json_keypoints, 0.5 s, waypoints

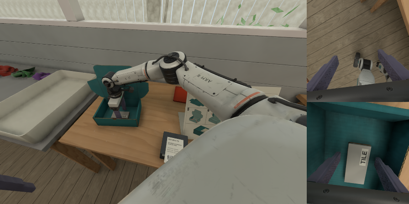R 587 -129 827, 0 0 -100, -78 62 0, 86. L 350 270 971, 0 0 -100, 37 -93 0, 100. Base. Head -36 45. Camera 136 -48 1350, 57 -41 -71, -59 -81 0
{"right": {"points": [586.1, -129.0, 946.5, 628.2, -162.0, 826.7, 544.9, -96.2, 826.3]}, "left": {"points": [350.0, 269.9, 1091.5, 372.4, 214.1, 971.6, 328.1, 325.4, 971.4]}, "base": [0.0, 0.0, 0.000], "head": [-0.626, 0.785]}

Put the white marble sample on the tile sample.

{"right": {"points": [581.8, -130.9, 1020.5, 623.9, -163.5, 900.5, 540.3, -98.1, 900.4]}, "left": {"points": [350.1, 269.7, 1091.6, 372.5, 213.8, 971.7, 328.1, 325.2, 971.5]}}
